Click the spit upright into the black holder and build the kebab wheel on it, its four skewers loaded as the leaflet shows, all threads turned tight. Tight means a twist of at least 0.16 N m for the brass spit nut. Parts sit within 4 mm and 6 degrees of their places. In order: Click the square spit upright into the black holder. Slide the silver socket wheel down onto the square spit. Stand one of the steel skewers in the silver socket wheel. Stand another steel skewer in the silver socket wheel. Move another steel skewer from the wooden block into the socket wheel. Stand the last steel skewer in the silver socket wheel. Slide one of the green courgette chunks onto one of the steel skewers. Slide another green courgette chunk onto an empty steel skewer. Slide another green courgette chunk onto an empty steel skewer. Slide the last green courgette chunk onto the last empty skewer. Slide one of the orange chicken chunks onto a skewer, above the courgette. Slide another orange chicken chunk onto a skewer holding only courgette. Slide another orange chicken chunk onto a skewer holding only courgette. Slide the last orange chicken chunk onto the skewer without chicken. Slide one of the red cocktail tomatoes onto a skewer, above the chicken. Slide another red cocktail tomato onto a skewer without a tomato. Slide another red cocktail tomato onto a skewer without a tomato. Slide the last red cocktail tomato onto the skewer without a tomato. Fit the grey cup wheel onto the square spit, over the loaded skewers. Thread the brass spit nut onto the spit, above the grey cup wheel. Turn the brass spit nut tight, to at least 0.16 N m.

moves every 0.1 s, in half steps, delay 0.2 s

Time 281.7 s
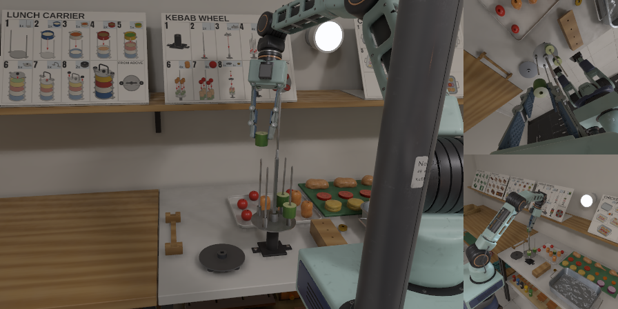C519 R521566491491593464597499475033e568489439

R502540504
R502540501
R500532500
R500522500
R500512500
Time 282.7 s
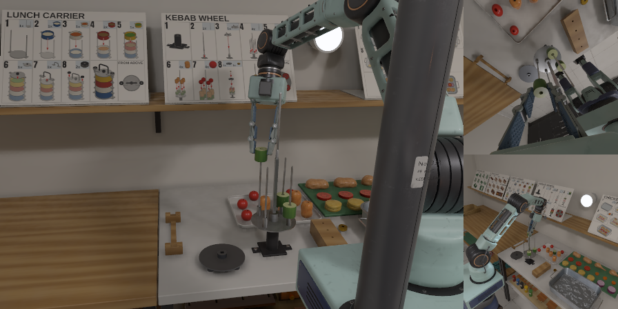C519 R522577491491593465597500475033e568491441

R500590500
R498602499
R498594499
R498572499503500499500
R501554498
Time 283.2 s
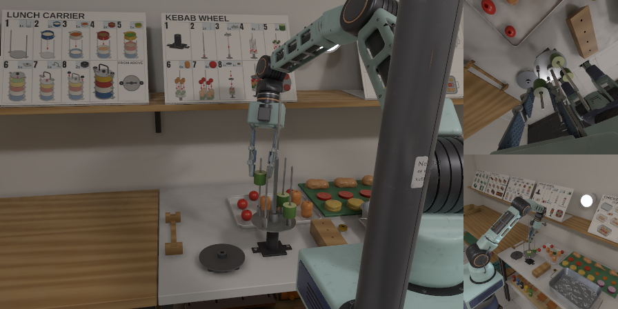C519 R522597491491593464597500475033e568498447

R500538500
R500526500
R500514500
hold
hold
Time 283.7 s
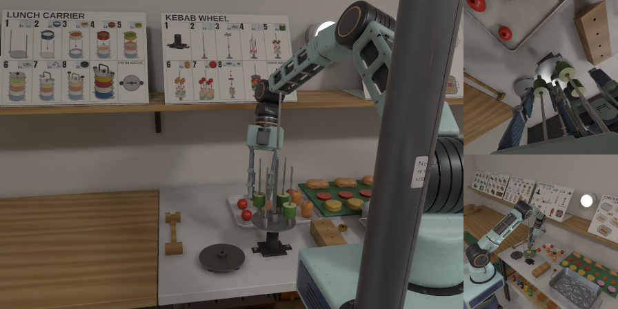C519 R522611491491593465597500475033e567504451

R500500500500500500510
R500500500500500500508
hold
hold
hold
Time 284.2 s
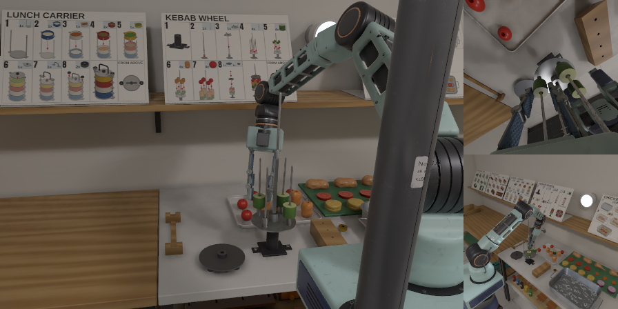C519 R522611491491593465597500475041e567504451

hold
R502480508
R504462517500504500500
R506458528500522500500
R509468534499542502500
R512482536499550502500
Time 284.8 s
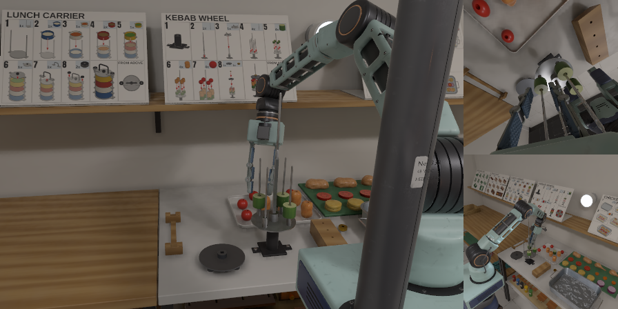C519 R522606493490593465596500472042e568503450

R512494534497552501500
R510502533496554502500
R512506534498554503500
R515508533497552505500
R514510530496552507500
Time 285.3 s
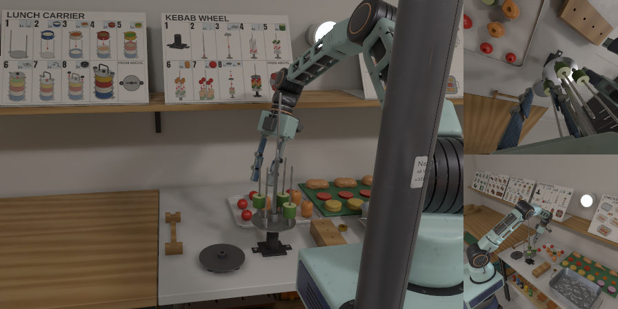C519 R525603503473592472572500431041e573501449

R518514531495552508500
R521512527495550511500
R525514528496552514500
R527516532496550517500
R533522542499550516500
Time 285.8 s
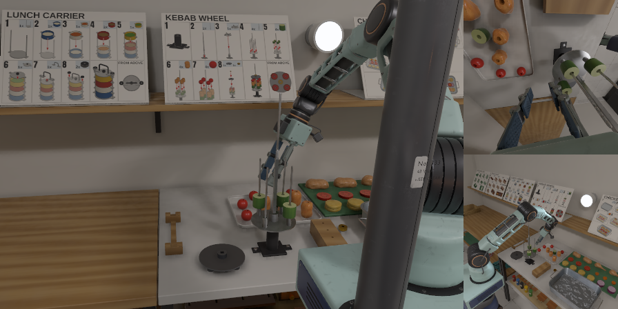C519 R529606510457589484536500407042e581501449

R537528554500552512500e531510500
R534532569501552503500
R529538585500552493500
R525542594498550485500
R522546597494548480500
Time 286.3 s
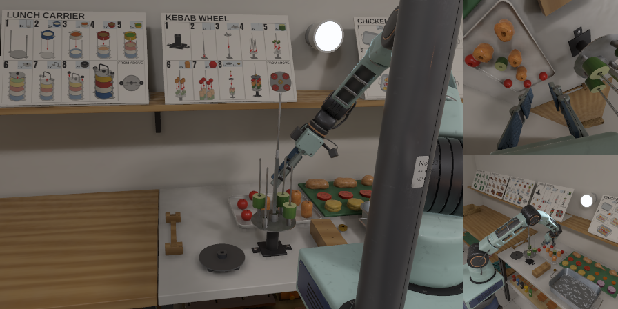C519 R539613525446584509484500401042e590504449

R517548589492546479500
R513552577493544481500
R507544552497532486500
R503532525498520492500
R501516510500510496500
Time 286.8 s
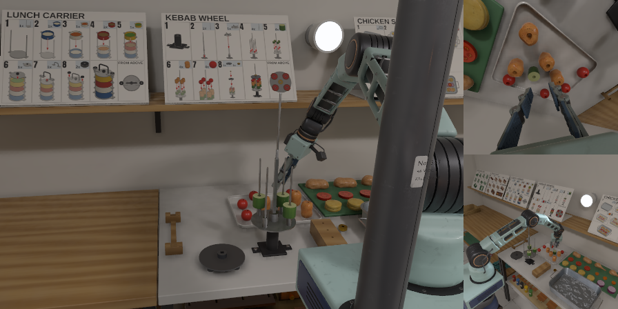C519 R544626548467592522444499417042e575517457

hold
hold
hold
hold
R500516500
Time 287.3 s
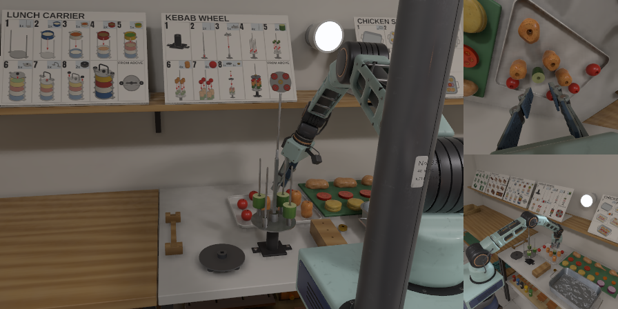C519 R544629551470593524439501421042e570521459

R502534501
R502546501
R502546501
R500540500
R500526500
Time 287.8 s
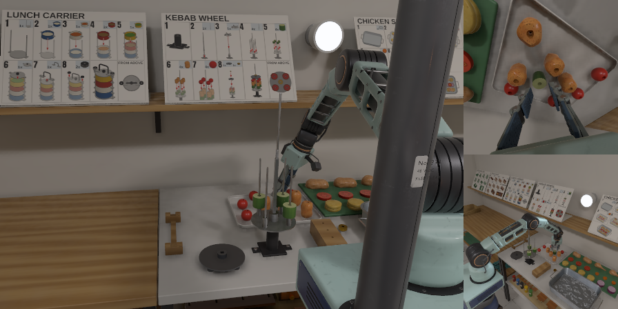C519 R544636551470593524439501421042e571525460

R500512500
R500504500
hold
hold
R500500500500500500488
hold
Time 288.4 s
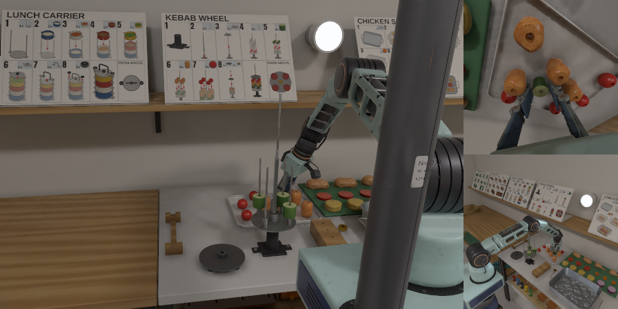C519 R544641551470593524439501421042e571529461

hold
hold
hold
R500500500500500500495
hold
hold
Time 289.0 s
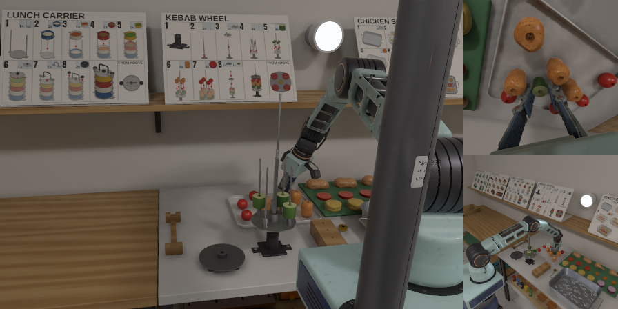C519 R544641551470593524439501421033e571529461

R498476499500504500500
R496450495500510500500
R487418483498526499500
R477400469497544498500
R470392462495554497500
R466398457493554496500
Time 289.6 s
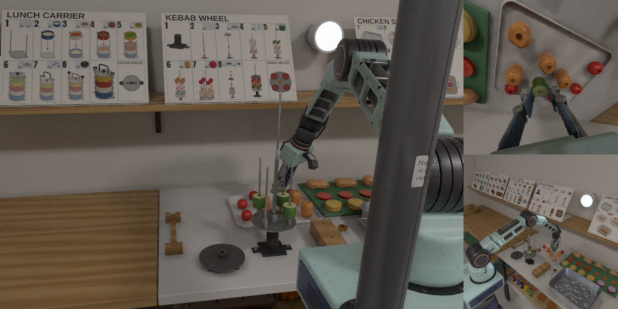C519 R542628548474592528428501430033e569519458

R464400456495554497500
R463398453495556497500
R461398449494556498500
R458400447492556497500e420460421
R454398445492556497500e426470422
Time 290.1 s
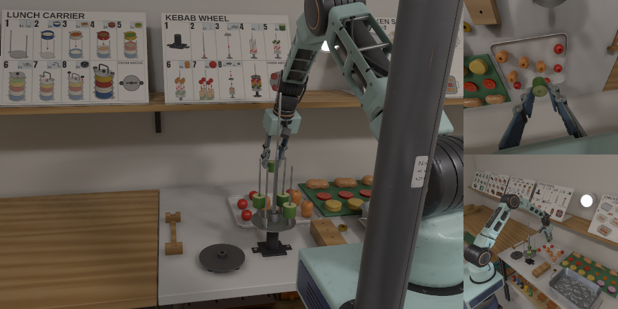C519 R534603537489594533405500470033e548494439

R449394442494554498500
R446398440493548500500
R443402437493544500500
R439408433493534500500
R433414427493524500500
